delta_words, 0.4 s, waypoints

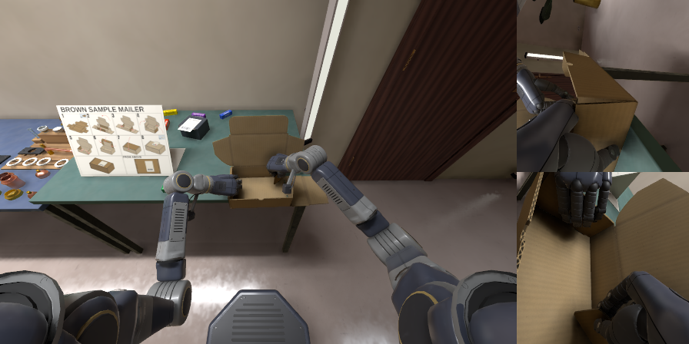R 79 548 463, 15 95 29, -86 -2 52, 0, tips 13 42 124, 20 55 127, 6 52 125, -13 49 122, -25 48 109. L -110 574 418, 7 77 64, -99 -1 13, 2, tips 25 -39 123, 22 -57 125, 4 -55 123, -12 -59 120, -27 -56 109. Base. Head 0 49. Camera 1382, 0 75 66, 100 0 0

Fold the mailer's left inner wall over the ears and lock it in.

R down 15 near 1 tipnear 2t507536479i499475488m500490495r502493497l497501501 L left 1 down 10 away 2 tipaway 4 cw 2 tipright 1 open 5t500503500i500497500m500497500r500497500l500496500 B500500500 E499500
